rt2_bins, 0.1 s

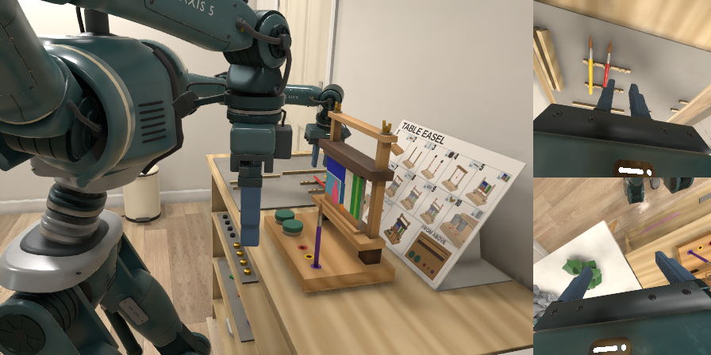R 303 -264 266, 0 0 -100, 0 100 0, 110. L 490 466 115, -6 19 -98, -96 -26 1, 26. Base. Camera 313 -747 483, 1 94 -33, 100 0 4

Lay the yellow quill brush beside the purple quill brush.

0 128 128 128 128 128 128 0 137 140 125 143 132 128 194 128 128 128
